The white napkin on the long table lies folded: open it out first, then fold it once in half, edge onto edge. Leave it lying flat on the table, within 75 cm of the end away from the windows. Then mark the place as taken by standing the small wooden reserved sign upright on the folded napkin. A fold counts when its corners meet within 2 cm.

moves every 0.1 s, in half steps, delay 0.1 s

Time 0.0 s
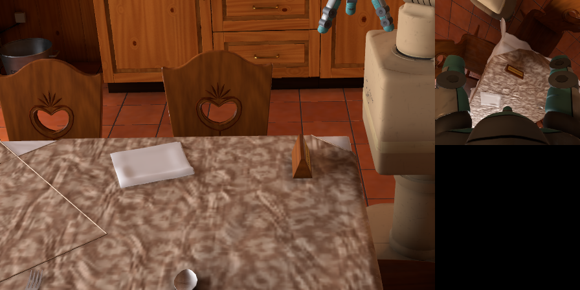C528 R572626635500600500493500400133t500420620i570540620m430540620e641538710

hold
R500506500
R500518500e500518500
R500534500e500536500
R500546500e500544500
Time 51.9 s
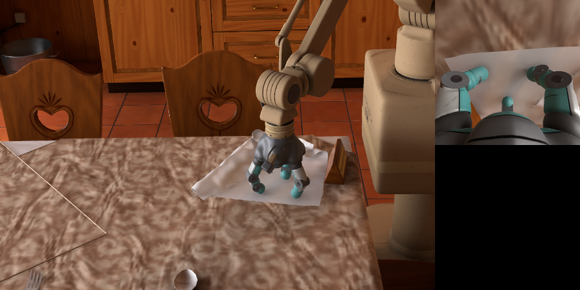C528 R526698582500600500434500575070t500455619i539522619m461523619e585587648

R478502465500490500500
R468502449500486500500i501500501
R464502443498482501500
R463502441498480501500i502501501
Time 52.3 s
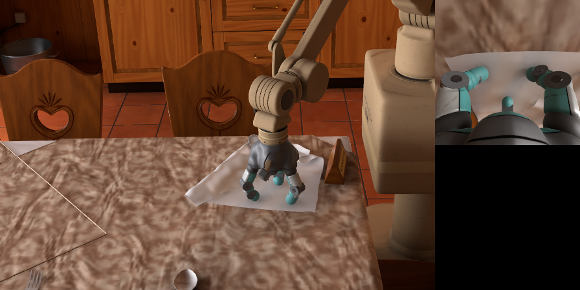C528 R521698573500600500427500569069t500455619i538522619m460523619e582595643

R463502441498480501500m501499501
R467502446500482500500
R473498456500486500500t500501500i500500501
R484476478498500501500t500502500i498499500m503498499
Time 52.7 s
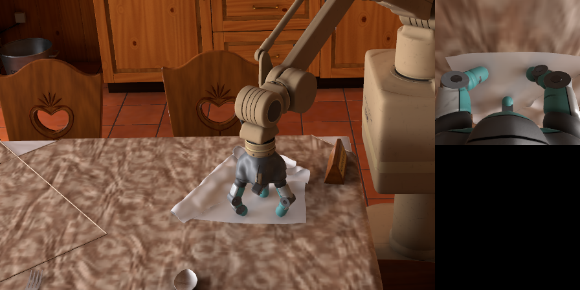C528 R514698563500600501420500560070t500455619i538522619m460523620e579604639

R497452503498516501500t500507498i491495497m509495497
R505434528498526501500t500513496i483490493m517490493
R506432542498532501500t500501500i499499500m501499500
R507438559500534500500t500499502i503502502m497501502
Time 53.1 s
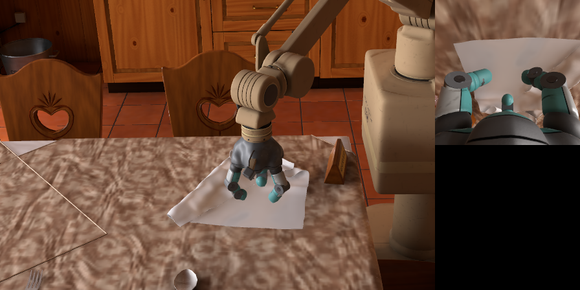C528 R514687564500600500428500569048t500464617i529517616m471517617e580601640

R509448571500534500500t500500501i500500501m500500501
R510458579500534500500t500499501i501501501m499501501
R510466581502534499500t500500501i501501501
R510472581502532499500t500505499i495497499m505497499
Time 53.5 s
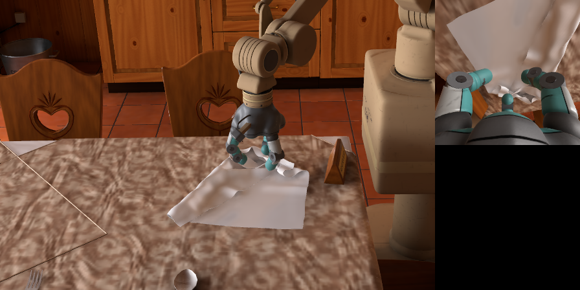C528 R515677580500600499448500586053t500462619i531518619m468518619e584585650

R512478580500532500500t500501500i500500501m500500501
R510482573500528500500t500502499i498499499m502499499
R508486561502524499500t500499501i502501501m498501501
R506494536502514499500
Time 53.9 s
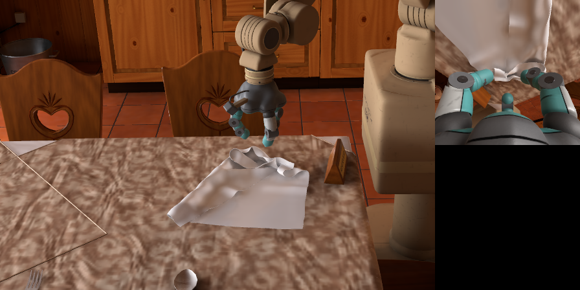C528 R517672596500600499469501595050t500464619i530517619m470517619e588575661

R502498512i502501501
hold
hold
R504502501500490500500t500502500i499500500m501499500
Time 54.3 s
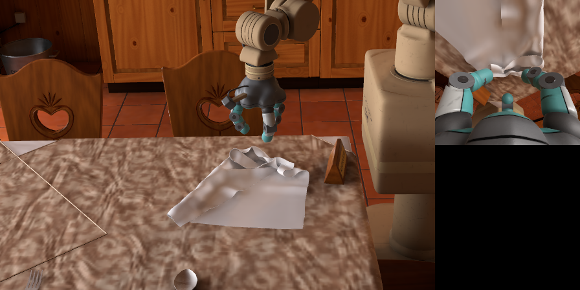C528 R517672599500600500472500596053t500463620i531518620m468518619e589573663

R507504502500478500500t500504499i496498499m504498499
R507506502500470500500t500502500i499499500m501499500
R507508502500466500500t500504500i497498500m503498500
R509510503500464500500t500504500i497498500m503498500
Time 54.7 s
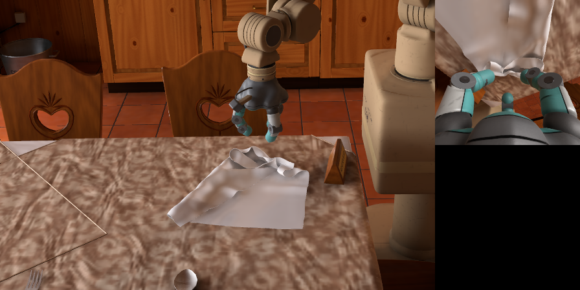C528 R519673600500600500457500590048t500466620i530517619m470517619e590573663

R509510503500462500500t500505498i494497498m505497498
R509510503500462500500t500501500i499500500m501500500
R509510501500464500500t500503500i498499500m502499500
R507510502500464500500t500503501i497499501m502499501
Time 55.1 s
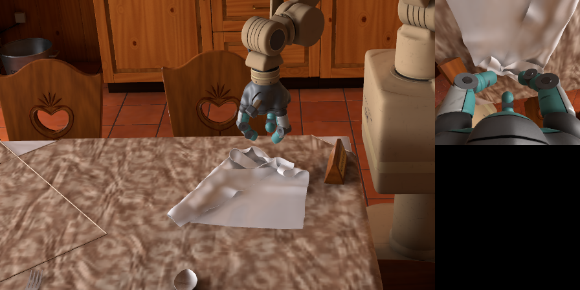C528 R521676600500600500433500574041t500469619i526515619m473515619e590573663

R507510502500462500500t500504501m503498501
R507510502500462500500t500505500i496498500m503498500
R507512502500464500500t500505500i496497500m504498500
R507512502500464500500t500506500i496497500m504497500
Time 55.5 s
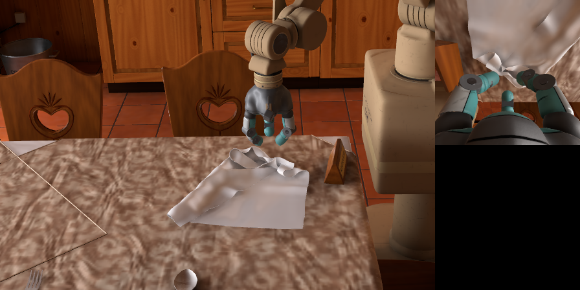C528 R522679601500600500413500550032t500475620i523513620m476514620e590573662

R505512503500462500500t500504500i496497500m504498500
R505512503500462500500i496498500m505497500
R505512503500464500500t500505498i494497497m505497497
R504512501500464500500t500501500i498499500m501499500
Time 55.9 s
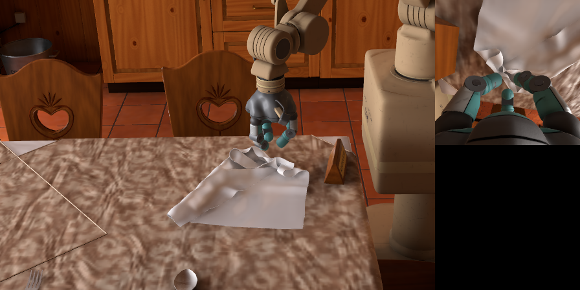C528 R523681601500600500404500527023t500479620i519511620m480511620e590573662

R503512501500464500500m501500500
R503512501500462500500
R503512501500462500500t500499500
R502512499500464500500
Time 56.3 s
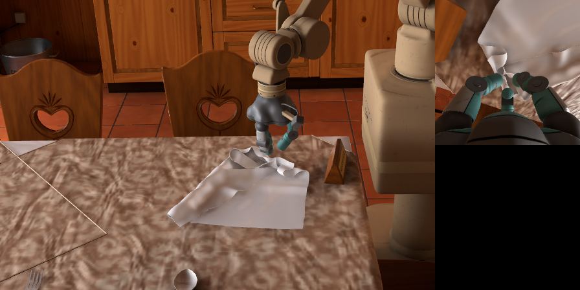C528 R524684601500600500400500499021t500480620i518510620m482511619e589574661

R500514500502470499500
R501520502502482499500
R501528502
R500532500
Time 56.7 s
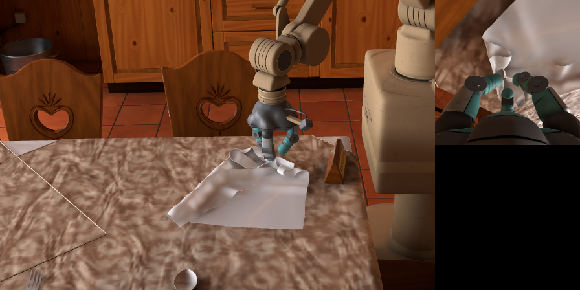C528 R524689601500600500402500481021t500479619i518510620m482511619e587576659

R500534500
R500528500
R500522500
R500512500
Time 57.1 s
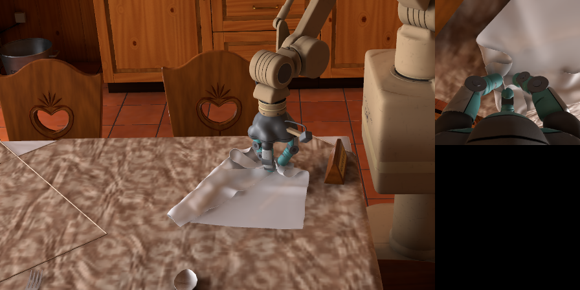C528 R524695601500600500402500481021t500479619i518510620m482511619e585579658

hold
hold
Rt500501500i498499502m501499501
Rt500502500i497498503m504498503
Rt500505497i492495496m508496497
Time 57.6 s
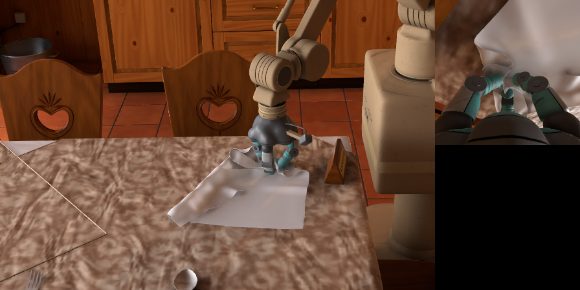C528 R524696601500600500402500481021t500480619i518510622m482510620e584580657

Rt500510494i484491489m513492488
Rt500513491i478487483m518489482
Rt500516488i477487478m519489478
Rt500513489i479488478m519489479
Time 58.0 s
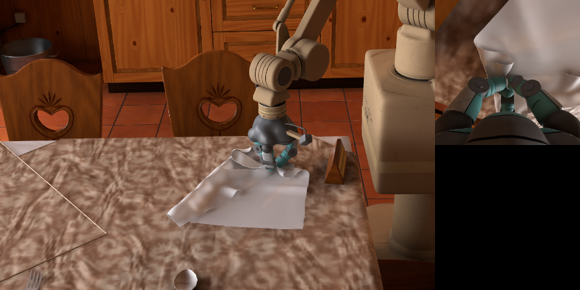C528 R524696601500600500402500481002t500488615i508505617m490506616e584580657

Ri479488477m519489478
Ri478488476
Rt500511490
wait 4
R492484501498516501500
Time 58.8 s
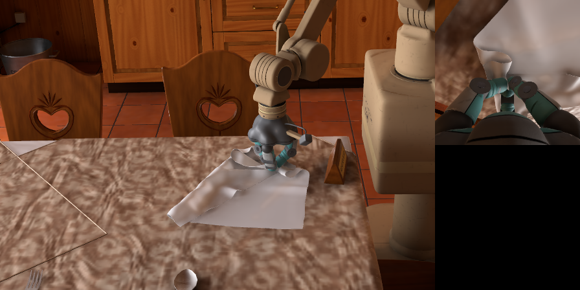C528 R524696601500600500402500481000t500489614i508504618m490506616e584580657

R484468503498532501500
R482460504500538500500
R482460502500538500500
R482460502500538500500
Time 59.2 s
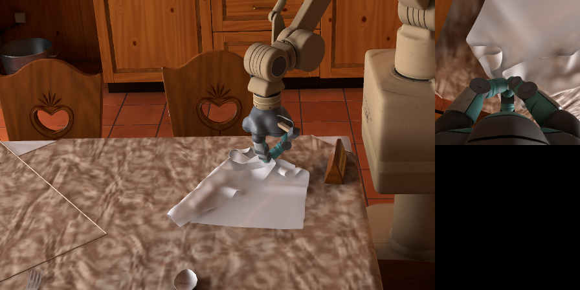C528 R521689601500600500400500503000t500489614i508504618m490506616e585578659

R482464502500536500500
R490478501500522500500
R498492501500508500500
R500498500
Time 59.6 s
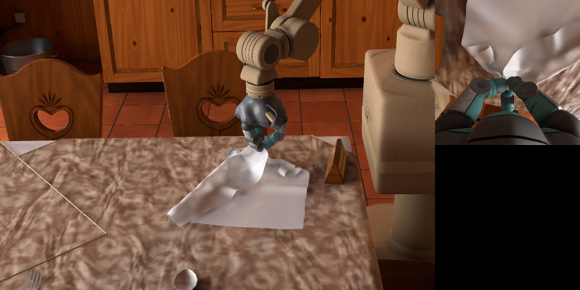C528 R518683602500600500403500524000t500490614i508504618m490506616e586576661

hold
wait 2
R499492503499506496500
R495482504497512492500
R490472508496518489500
